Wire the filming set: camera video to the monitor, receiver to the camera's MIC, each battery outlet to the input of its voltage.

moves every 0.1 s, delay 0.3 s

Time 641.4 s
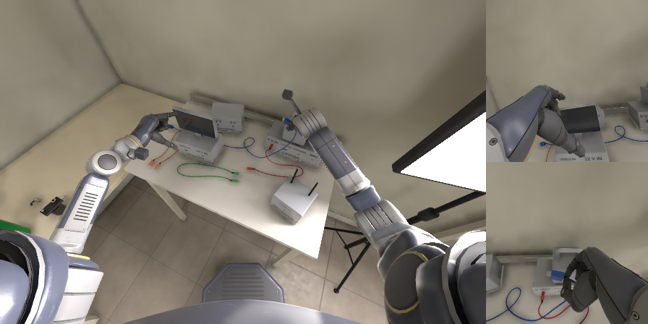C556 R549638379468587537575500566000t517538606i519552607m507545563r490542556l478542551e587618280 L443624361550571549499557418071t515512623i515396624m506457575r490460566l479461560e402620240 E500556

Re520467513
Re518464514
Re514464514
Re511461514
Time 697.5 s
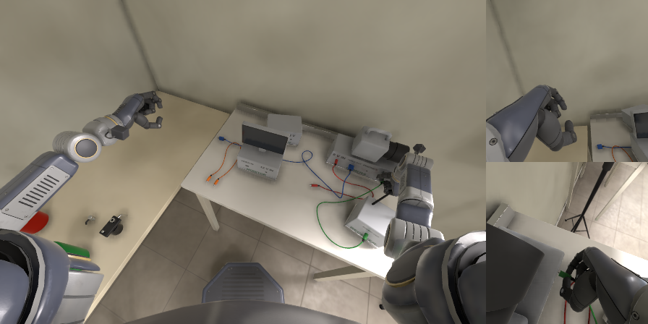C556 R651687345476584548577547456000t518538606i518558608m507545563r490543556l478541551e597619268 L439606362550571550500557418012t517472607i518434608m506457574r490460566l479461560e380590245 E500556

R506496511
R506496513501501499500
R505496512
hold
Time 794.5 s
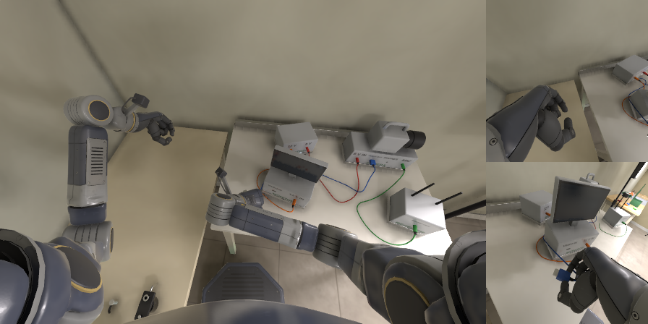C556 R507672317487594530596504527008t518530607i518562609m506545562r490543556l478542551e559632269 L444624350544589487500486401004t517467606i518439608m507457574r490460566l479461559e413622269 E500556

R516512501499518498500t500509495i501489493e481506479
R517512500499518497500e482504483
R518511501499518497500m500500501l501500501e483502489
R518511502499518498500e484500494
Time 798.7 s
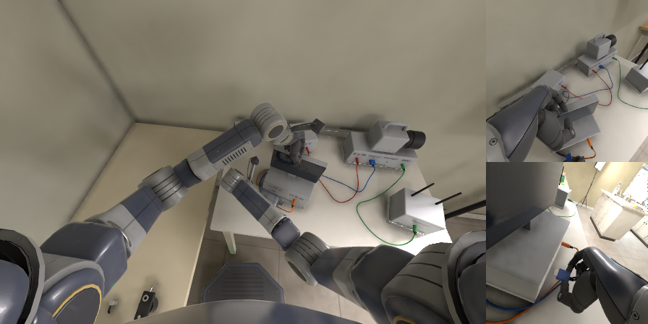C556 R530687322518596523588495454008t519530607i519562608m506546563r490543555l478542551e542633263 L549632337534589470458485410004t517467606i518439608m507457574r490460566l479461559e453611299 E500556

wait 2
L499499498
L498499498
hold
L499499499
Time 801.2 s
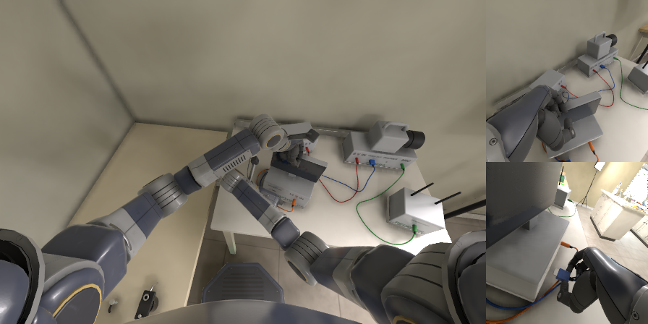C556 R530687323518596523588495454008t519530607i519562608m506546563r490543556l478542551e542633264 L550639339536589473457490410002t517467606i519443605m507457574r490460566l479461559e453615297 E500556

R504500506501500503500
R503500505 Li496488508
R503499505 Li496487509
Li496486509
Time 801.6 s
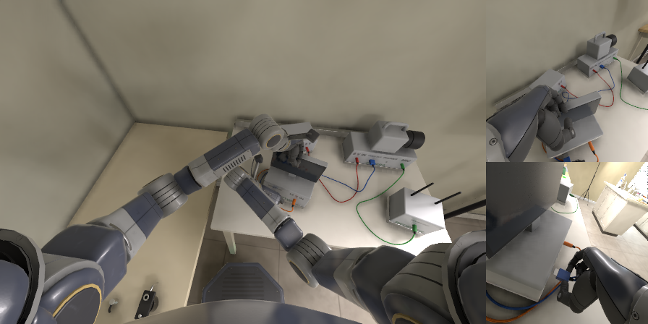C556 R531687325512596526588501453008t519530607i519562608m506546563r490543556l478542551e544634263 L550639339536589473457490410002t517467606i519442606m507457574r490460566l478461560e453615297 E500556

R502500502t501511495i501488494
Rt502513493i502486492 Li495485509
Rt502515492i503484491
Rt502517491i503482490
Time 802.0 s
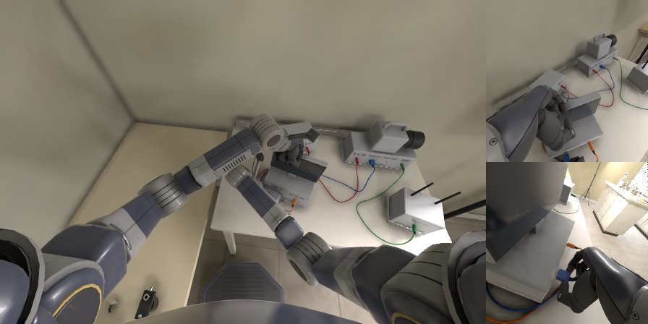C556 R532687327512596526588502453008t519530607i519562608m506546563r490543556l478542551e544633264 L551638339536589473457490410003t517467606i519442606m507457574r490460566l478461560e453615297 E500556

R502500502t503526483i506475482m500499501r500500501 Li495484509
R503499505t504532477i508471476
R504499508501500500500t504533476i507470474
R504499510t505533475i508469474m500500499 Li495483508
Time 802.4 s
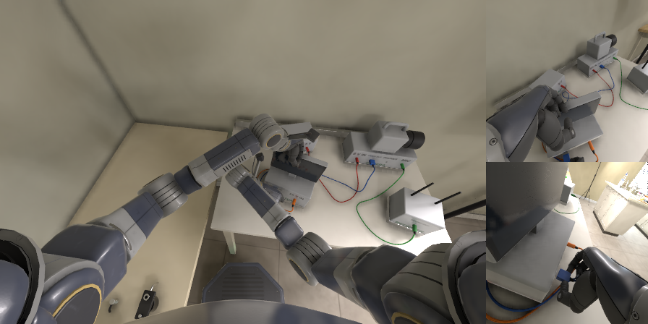C556 R532687327512596526588502453008t519530607i518561608m506546563r490543556l478542551e544633264 L551638339536589472457490410003t517467606i518442606m507457574r490460566l478461560e453615297 E500556

R505499512502500501500r500500499
R505499512t507531477i509467473
R505498512502500500500t506529478
R506498513
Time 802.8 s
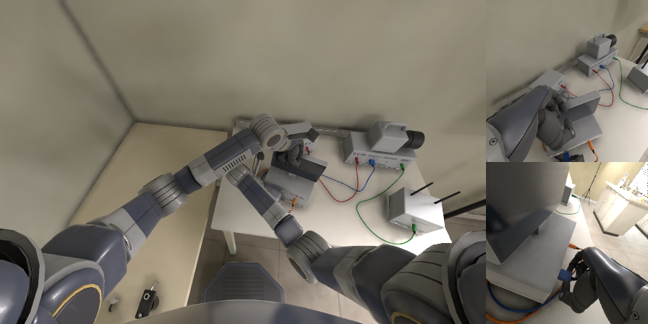C556 R532687329512596526588502453006t516534606i517564609m506545563r490543556l478542551e544633266 L551638339536589473457490410004t517467606i518440607m507457574r490460566l478461560e453615298 E500556

R505497512
R505497511
hold
R505497511
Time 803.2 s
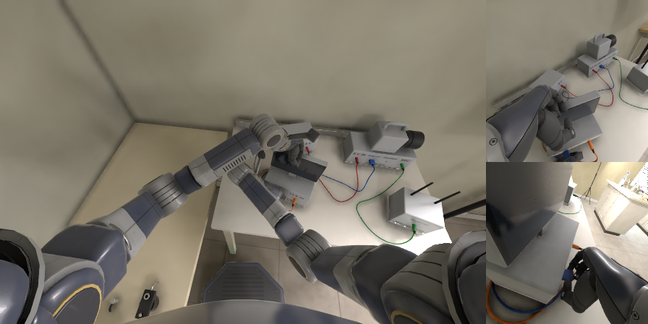C556 R533687331512596527588503453005t515535605i517565609m506545562r490543556l478542551e544633266 L551638339536589473457490410004t517467606i518439607m507457574r490460566l478461560e453615298 E500556

Li496486508
R504497508
R502498505 Li496487508
R501499501
R500499497 Li496486508
R499499496
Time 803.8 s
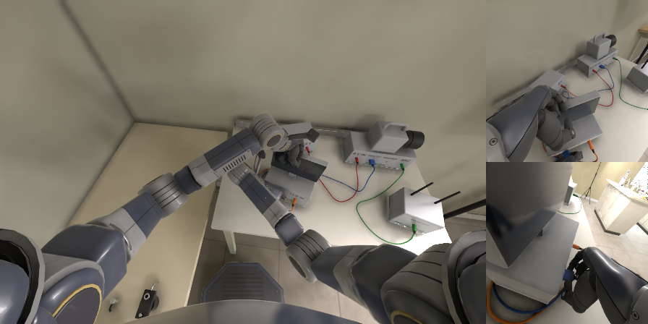C556 R533687331512595528588503453005t514535605i517565609m506545562r490543556l478542551e544633266 L551638339536589473457490410004t517467607i518439607m507457574r490460566l478461560e454615298 E500556

Li495483508
hold
Li495481509
L500516497
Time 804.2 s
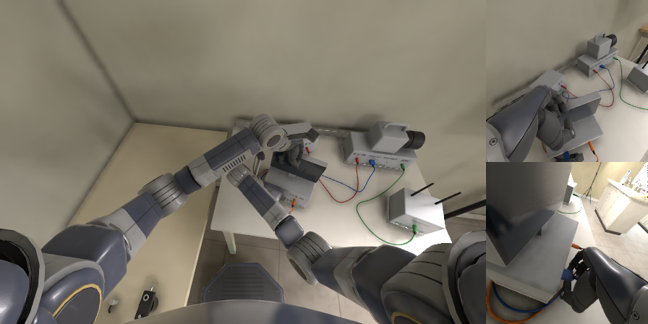C556 R532687329511595528588503453005t516535605i517565609m506545562r490543556l478542551e544633264 L550638338536589472457489410002t517467607i519443606m507457574r490460566l478461560e453615296 E500556

R501500500500500500500 Li495480509
Li495480508
Li495480508
Li495480508
R501500500500500500500 Li495480508
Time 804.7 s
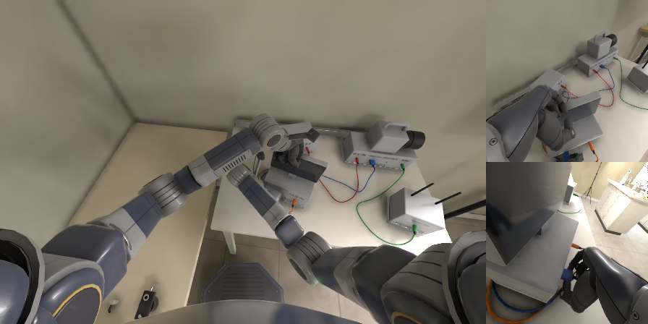C556 R532687329511595528588504453005t516535605i517565608m506545562r490543556l478542551e544633264 L550638338536589472457489410003t517467607i518442607m507457574r490460566l478461560e453614297 E500556

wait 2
Li495480508
R501500501
hold
Li495480508
hold
R501500500i509466474
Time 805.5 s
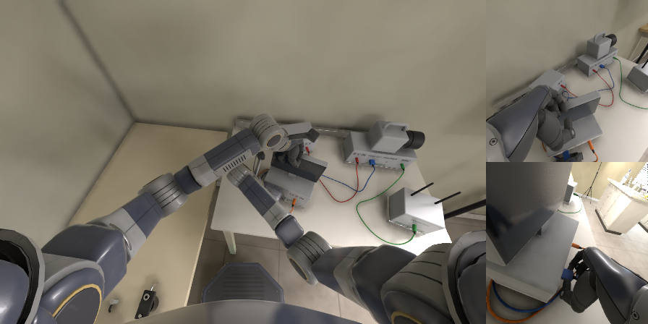C556 R532688330511595529588504454005t516535605i517565608m506545562r490543556l478542551e544633265 L550638338536589472457489410004t517467607i518440606m507457574r490460566l478461560e453615297 E500556

R501499499t505523485i507472481m500500502r500499502l500499501
R500498497499500499500t502506495i502487493m500498507r500499504l501497503
Rt501493501i500502499m500499507r500498508l501498507
Rt500490502i500505499m500500506l500499505 L500516498
Rt499491502i499506499m500500506r500500504
Rt499495500i499504500r500500502l500500502
Rt500500499i500501500r500500502
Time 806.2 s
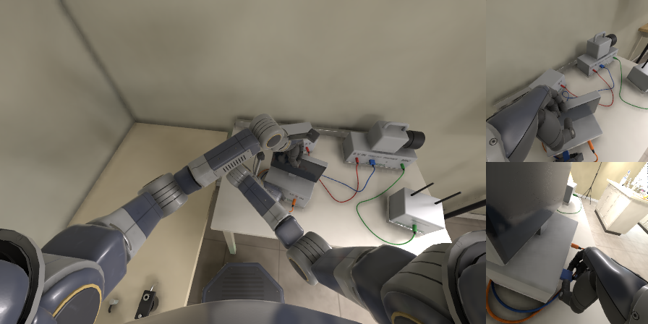C556 R532687329512595528588503453007t518532606i518564608m506543568r490541560l479539555e544633264 L550638338536589472457489410003t517467607i518440606m507457574r490460566l478461560e453615297 E500556

hold
Rl501500501
hold
R501501500 Li495482509
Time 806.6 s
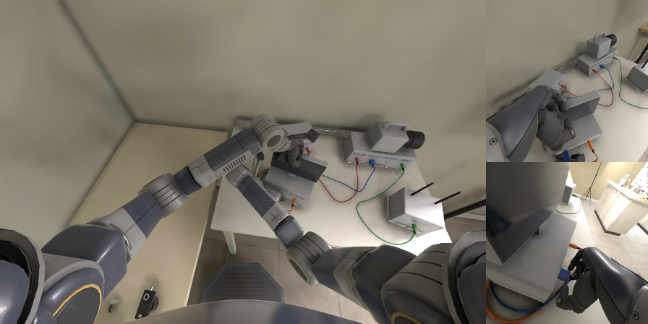C556 R532687329512595528589503454017t517525606i517569607m506543574r490541566l478539559e544633265 L550638338536589472457489410004t517467607i518439606m507457574r490460566l478461560e453615297 E500556

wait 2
R501499500
R501495499
R501491498 Li495483509
R500488498
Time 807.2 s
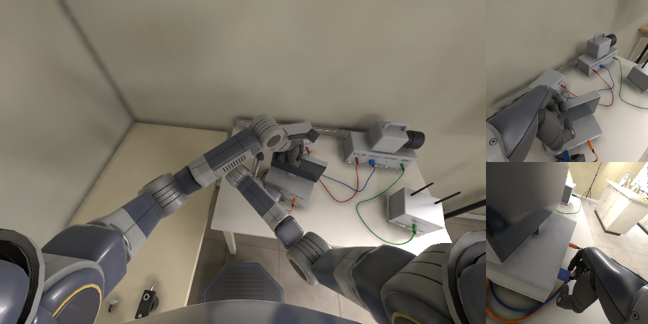C556 R532687329512595528588503454016t517525606i517569607m506543574r490541566l479539559e544633264 L550638338536589472457489410004t517467607i518439606m507457574r490460566l478461560e453615297 E500556

R500488498
R501493498
hold
hold
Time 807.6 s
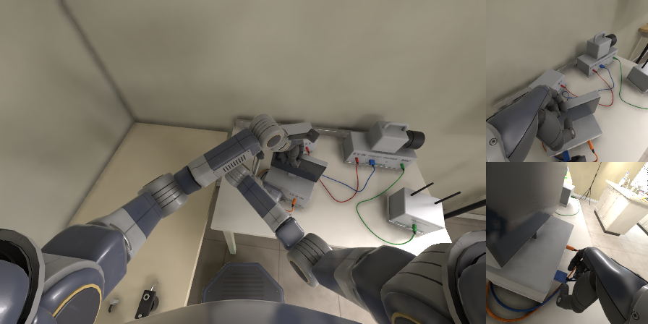C556 R531683328512595528589503454016t517525606i517569607m506543574r490541566l479539559e544634264 L550638338536589472457489410004t517467607i518440606m507457574r490460566l478461560e453615297 E500556

hold
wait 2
R501501503
R502502503
hold
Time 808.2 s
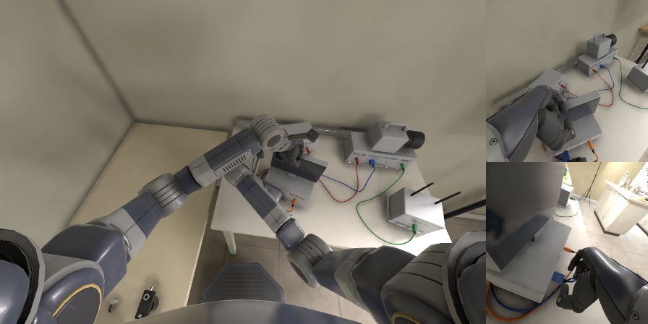C556 R531681327512595528589503454016t517525606i517569607m506543574r490541566l479539559e545634263 L550638338536589472457489410004t517467607i518440606m507457574r490460566l478461560e453615297 E500556

hold
R501500501t500498500i500502500 L500511499t500502500i495481508
Rt499491500i499509500 L500505499t500510500i494470505
L501494500t499514501i493464502
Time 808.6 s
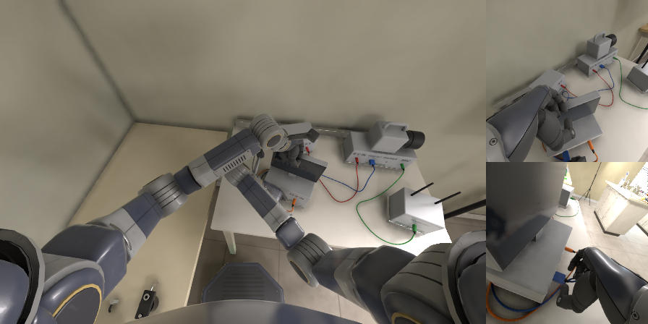C556 R531681327512595528588503453016t517525606i517569607m506543574r490541566l479539559e544634264 L550638338536589472457489410004t517467607i518440606m507457574r490460566l478461560e453615297 E500556

Ri499505500 L500484501i494467500
L495477503t499505500i496482498
L486473505i501509499
L472475509i503520499
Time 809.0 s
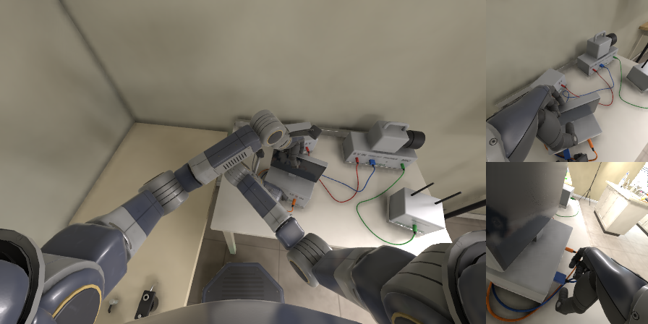C556 R531681327512595528588503453028t516517606i516577607m506543574r490541566l479539559e544634263 L550635338534589471458487410030t517479607i514411611m507457574r490460566l478461560e453613297 E500556

L461479513i503519499e478495504
L456481517e475495503
L455483519i500504499e476495502
R500496498 L456485517
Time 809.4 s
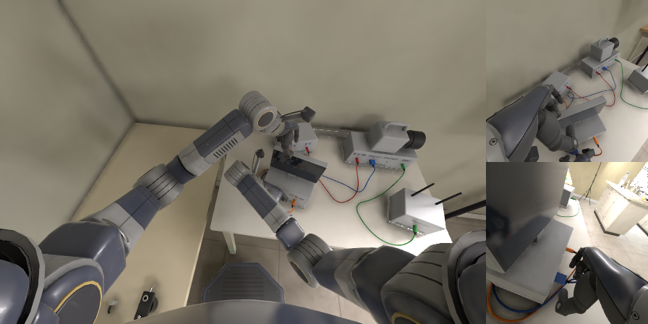C556 R531681326512595528588503453029t516516607i516578607m506543574r490541566l479539559e543634262 L543626340534589470458486410031t516481607i515414609m507457574r490460566l478461560e450610299 E500556

R500489496 L455487514
R500480496502498501500e495501491 L456491509
R502473496503496501500e488502481 L456496506
R508467496505492501500e494504479 L454498505
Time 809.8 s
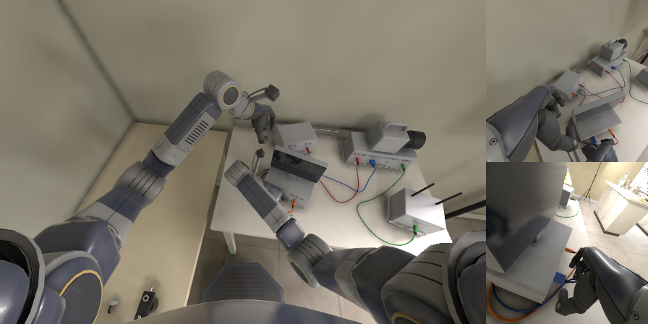C556 R531680326512595528588503453029t516516607i516578607m506543574r490541566l479539559e544634261 L521618349534589470458486411026t516481607i516424608m507457574r490460566l478461560e440609300 E500556

R514461499507489501500e507505481 L451498505
R517458502509487501500 L451498505
R518458502510486502500 L451498506
R518458502510486502500 L450498506
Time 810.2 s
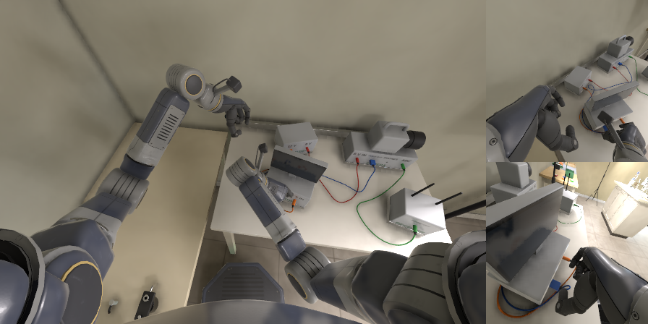C556 R532669325508594533591506460029t516516607i516578607m506543574r490541566l479539559e542635255 L503616353534589470458486411026t516481607i516424608m507457574r490460566l478461560e430610296 E500556

R517457502510486502500 L450498505e480496492
R517457502510486502500 L450498505e480494493
R517457502509486501500 L451498506e483494494
R517458502509486501500 L461498504e487494496
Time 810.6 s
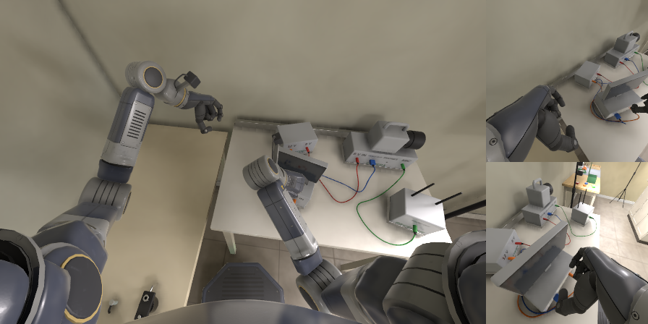C556 R540647327495588548598514484029t516516607i516578607m506543574r490541566l479539559e548637248 L477615356534589470458486411026t516481607i516424608m507457574r490460566l478461560e421611292 E500556

R517460502509487502500 L473498503
R515467502508489502500 L486499501
R510477501506492501500
R506488500503496500500
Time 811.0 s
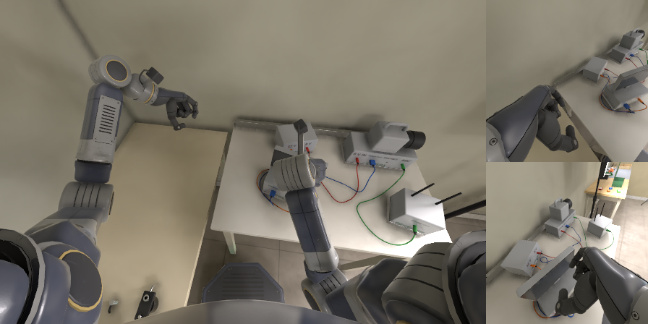C556 R547628329481580557598517508029t516516607i516578607m506543574r490541566l479539559e551637245 L458614359534589470457486411026t516481607i516424608m507457574r490460566l478461560e413608289 E500556

hold
R500499499
hold
hold
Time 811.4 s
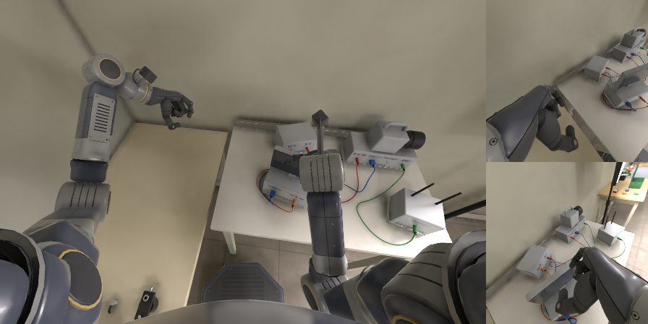C556 R551619330474576560597518519029t516516607i516578607m506543574r490541566l479539559e550637246 L456614359534589470457486411026t516481607i516424608m507457574r490460566l478461560e412608288 E500556

hold
R501500498
R501500497
hold
R500499498
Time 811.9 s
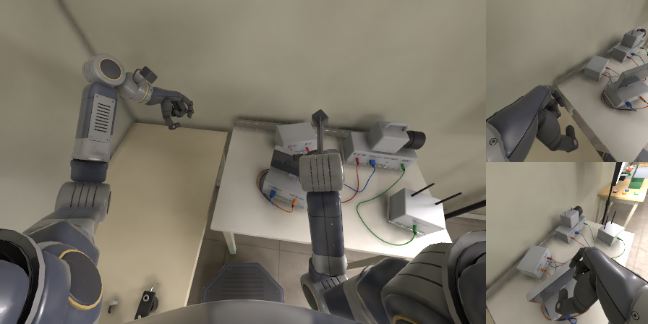C556 R550619330474576560597518519029t516516607i516578607m506543574r490541566l479539559e551637247 L456614359534589470457486411026t516481607i516424608m507457574r490460566l478461560e412608288 E500556

hold
hold
hold
hold
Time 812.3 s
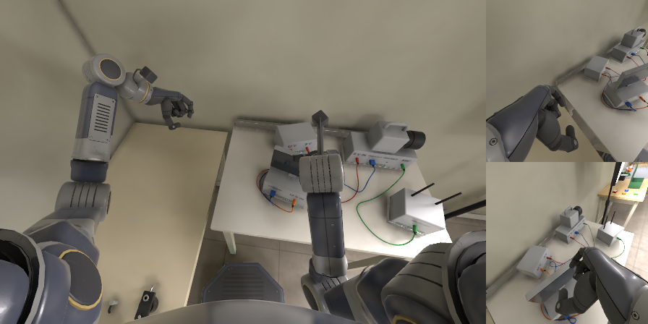C556 R550619329474576560597518519029t516516607i516578607m506543574r490541566l479539559e551637246 L456614359534589470457486411026t516481607i516424608m507457574r490460566l478461560e412608288 E500556

hold
hold
hold
hold
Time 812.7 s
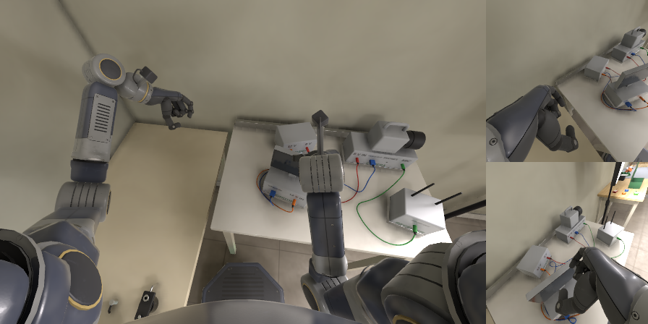C556 R550619329474576560597518519029t516516607i516578607m506543574r490541566l479539559e551637246 L456614359534589470457486411026t516481607i516424608m507457574r490460566l478461560e412608288 E500556

hold
hold
hold
hold
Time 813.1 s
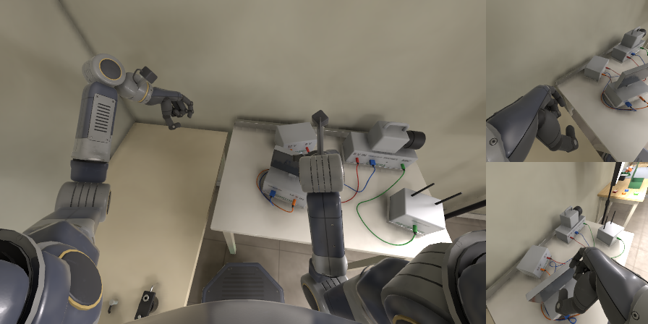C556 R550619329474576560597518519029t516516607i516578607m506543574r490541566l479539559e551637246 L456614359534589470457486411026t516481607i516424608m507457574r490460566l478461560e412608288 E500556

done
